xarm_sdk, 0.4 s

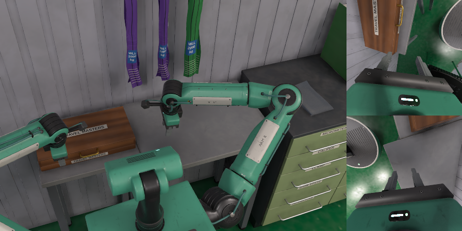R 469 -228 187, 17 2 -99, 97 -16 16, 40. L 479 172 208, 33 -1 -94, -94 6 -33, 69. Base. Camera -485 195 1282, 64 -30 -70, -40 -92 3
right.set_servo_cartesian([468.8, -228.2, 187.4, 170.5, -2.6, 81.0])
right.set_gripper_position(311)
left.set_servo_cartesian([478.5, 172.4, 207.8, -160.6, 0.5, -93.6])
left.set_gripper_position(532)
base.move(0.0, 0.0, 0.0)

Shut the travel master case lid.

finish()
